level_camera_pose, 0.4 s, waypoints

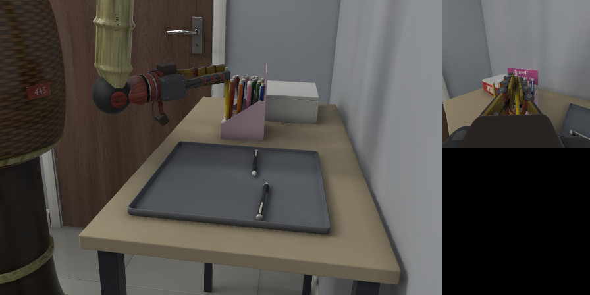R 3 183 1028, 83 -7 56, 56 2 -83, 9. Base. Camera 347, 1 34 94, 100 -2 0
R501546507583493556556502417009 B500500500

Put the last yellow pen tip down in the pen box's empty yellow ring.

R503554508583500556556501417000
